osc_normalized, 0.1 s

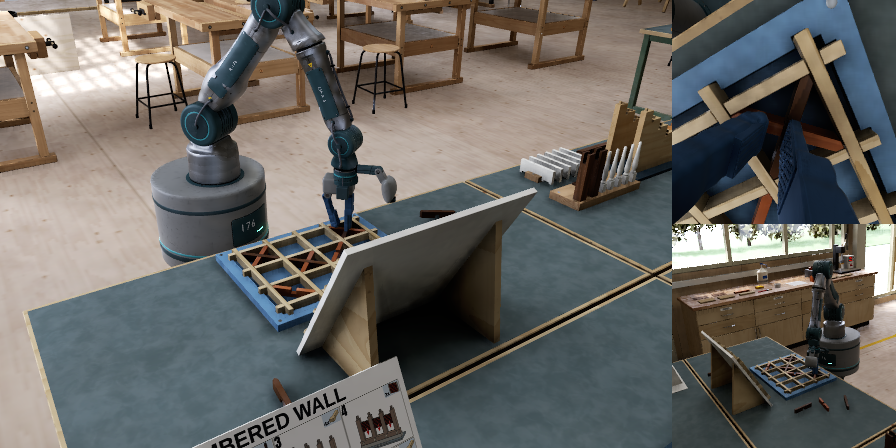R 451 78 34, 0 0 -100, 93 38 0, 16. Base. Camera 1267 -1145 825, -50 72 -47, 82 57 0

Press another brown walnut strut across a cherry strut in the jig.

[0.045, 0.035, 0.053, 0.001, 0.001, -0.055, 0.47, 0.000, 0.000, 0.000]
